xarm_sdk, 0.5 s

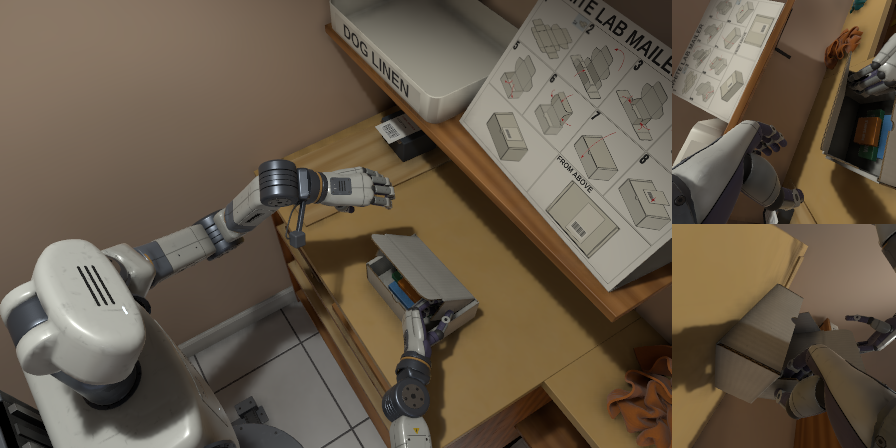R 596 -115 901, 98 -6 -17, 7 100 5, 0, tips 15 41 122, 21 54 125, 4 55 125, -13 55 122, -28 56 110. L 584 115 1043, 47 11 -87, -71 64 -30, 66, tips 15 -6 125, 21 -87 125, 4 -87 126, -13 -88 122, -27 -89 109. Base. Camera 189 -404 1894, 30 50 -81, 79 -60 -8
right.set_servo_cartesian([596.0, -115.2, 901.3, 161.9, 79.9, 158.2])
right.set_gripper_position(0)
right.move_thumb(15.4, 40.8, 122.4)
right.move_index(21.0, 53.7, 124.6)
right.move_middle(4.1, 54.7, 124.6)
right.move_ring(-12.8, 55.2, 121.7)
right.move_little(-27.6, 56.2, 109.5)
left.set_servo_cartesian([584.1, 115.1, 1043.1, -161.1, 22.6, -124.7])
left.set_gripper_position(584)
left.move_thumb(14.8, -6.3, 124.6)
left.move_index(21.1, -87.2, 125.4)
left.move_middle(3.8, -87.3, 125.5)
left.move_ring(-12.9, -87.9, 121.8)
left.move_little(-27.3, -88.9, 109.1)
base.move(0.0, 0.0, 0.0)

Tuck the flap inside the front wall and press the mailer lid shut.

right.set_servo_cartesian([597.4, -116.5, 898.4, 162.6, 79.5, 158.9])
right.move_thumb(20.4, 52.2, 118.3)
right.move_index(20.2, 45.5, 121.6)
right.move_middle(4.2, 52.8, 124.8)
right.move_ring(-12.5, 53.7, 120.7)
right.move_little(-30.7, 56.1, 109.7)
left.set_servo_cartesian([608.2, 7.3, 1052.0, -156.4, 5.0, -120.1])
left.set_gripper_position(690)
left.move_thumb(14.8, -0.4, 124.6)
left.move_index(21.2, -93.5, 125.4)
left.move_middle(3.7, -93.5, 125.5)
left.move_ring(-12.9, -93.8, 121.9)
left.move_little(-27.3, -95.0, 107.6)
